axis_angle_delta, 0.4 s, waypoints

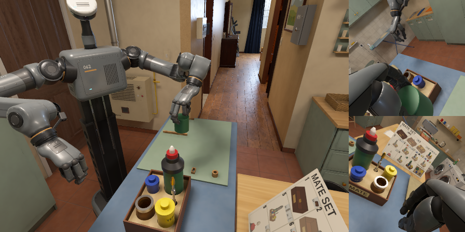R 578 -318 244, 1 0 -100, 94 34 1, 5, tips 16 36 124, 24 58 125, 6 58 125, -13 40 66. L 606 103 297, 0 -3 -100, -13 99 -3, 54, tips 17 -11 124, 27 -81 125, 6 -82 125, -14 -43 57. Base. Camera 1105 -381 663, -66 59 -46, 68 73 -4

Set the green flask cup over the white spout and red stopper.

right position: 0.0 0.0 0.0; rotation: 0.99 -0.03 0.12 0.1; gripper: 0.5; thumb: 0.0 0.0 0.0; index: 0.0 0.0 0.0; middle: 0.0 0.0 0.0; ring: 0.0 0.0 0.0
left position: 7.6 -12.4 4.2; rotation: -0.07 -0.08 -0.99 7.5; gripper: 3.9; thumb: 0.2 -2.0 -0.3; index: -0.1 1.1 -0.1; middle: 0.0 1.0 -0.2; ring: 0.0 0.0 0.0
base: 0.0 0.0 0.0
